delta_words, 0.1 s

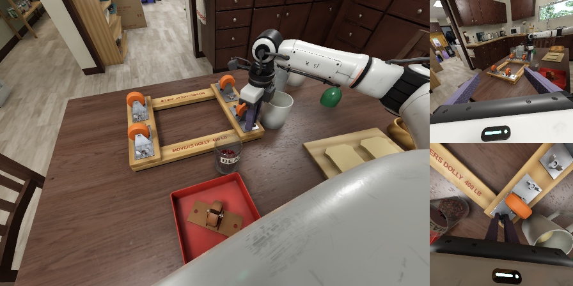R 125 440 447, 0 100 0, 61 0 80, 14. L -478 196 78, 53 17 83, 84 1 -54, 128. Base. Head -29 50. Camera 504, 0 77 64, 100 0 0

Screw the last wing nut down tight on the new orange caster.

R left 1 up 1 near 1 cw 24 close 14 B500500500
